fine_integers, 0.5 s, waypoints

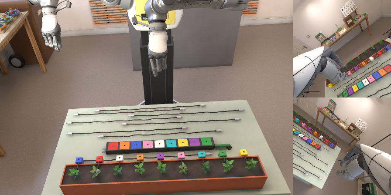R 403 -476 418, 0 0 -100, 100 0 0, 8, tips 16 33 135, 16 68 136, 7 47 81, -11 44 71. L 672 -24 439, 0 0 -100, -100 0 0, 8, tips 16 -33 134, 16 -68 135, 7 -47 80, -11 -43 71. Base. Camera 1478 -30 995, -76 -3 -65, 1 100 -6
40268,-47629,41847,-22180,-22181,-27,778,1566,3335,13481,1640,6764,13567,683,4703,8062,-1077,4363,7135,67247,-2366,43917,-22203,22196,63,834,1567,-3308,13423,1642,-6796,13538,684,-4728,8043,-1111,-4291,7105,0,0,0

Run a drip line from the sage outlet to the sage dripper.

40319,-47284,41977,-22195,-22195,6,812,1572,3314,13485,1610,6835,13577,676,4690,8002,-1079,4399,7142,67323,-2001,43905,-22216,22211,29,846,1510,-3311,13419,1620,-6853,13546,676,-4713,8002,-1113,-4291,7115,-561,-2646,66
